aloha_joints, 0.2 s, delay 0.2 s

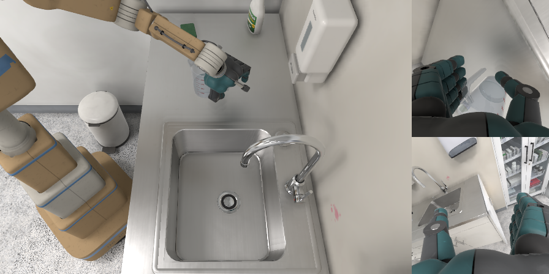R joints 12 34 85 -89 52 -127, 635 -267 1112, 66 67 -34, 54 -74 -40, 156, tips 0 -96 181, 43 93 184, 14 93 184, -14 93 184, -43 93 184. L joints 7 51 84 22 -97 92, 394 682 1011, -10 47 -88, 10 -87 -48, 70, tips 0 50 181, 43 -46 184, 14 -46 184, -14 -46 184, -43 -46 184. Torso joints 723. Camera 819 128 1845, -34 35 -88, 71 70 1
[0.121, 0.891, 1.467, 0.384, -1.686, 1.609, 0.45, 0.000, 0.050, 0.181, 0.043, -0.046, 0.184, 0.014, -0.046, 0.184, -0.014, -0.046, 0.184, -0.043, -0.046, 0.184, 0.218, 0.590, 1.483, -1.556, 0.903, -2.215, 1.00, 0.000, -0.096, 0.181, 0.043, 0.093, 0.184, 0.014, 0.093, 0.184, -0.014, 0.093, 0.184, -0.043, 0.093, 0.184, 0.723]

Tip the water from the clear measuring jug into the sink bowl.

[0.086, 0.860, 1.573, 0.354, -1.682, 1.530, 0.45, 0.000, 0.049, 0.181, 0.043, -0.046, 0.184, 0.014, -0.046, 0.184, -0.014, -0.046, 0.184, -0.043, -0.046, 0.184, 0.218, 0.589, 1.483, -1.557, 0.903, -2.214, 1.00, 0.000, -0.096, 0.181, 0.043, 0.093, 0.184, 0.014, 0.093, 0.184, -0.014, 0.093, 0.184, -0.043, 0.093, 0.184, 0.723]
